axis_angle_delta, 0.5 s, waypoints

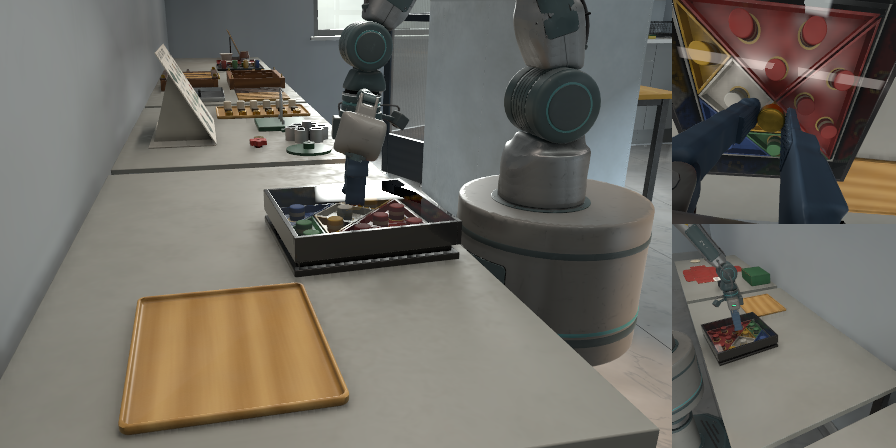R 370 -76 82, 6 -1 -100, 35 94 2, 31. Base. Camera 819 847 394, -39 -86 -33, -91 41 0

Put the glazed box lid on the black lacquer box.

position: 0.1 0.0 -1.3; rotation: -0.68 0.62 -0.39 0.1; gripper: 2.1
base: 0.0 0.0 0.0
